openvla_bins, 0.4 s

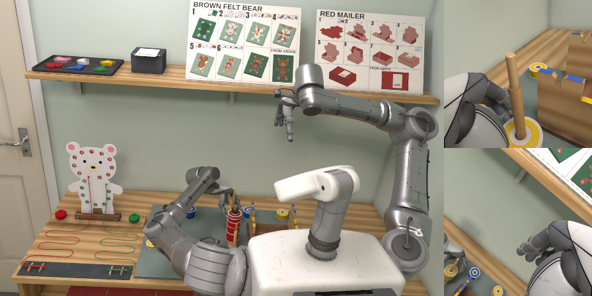R 203 -60 1235, -7 89 45, -11 -46 88, 104, tips 9 -10 133, 25 112 135, 7 113 135, -11 113 131. L 43 274 1593, 30 94 14, -64 31 -70, 49, tips 13 -17 134, 26 -82 136, 7 -83 136, -11 -47 60. Base. Camera 1058, 7 -89 -46

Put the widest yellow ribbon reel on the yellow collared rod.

128 128 128 128 128 128 255 128 128 128 128 128 128 128 128 128 128 128 128 128 135 132 128 128 128 129 128 132 128 128 126 128 128 124 128 128 128 128 128 128 128
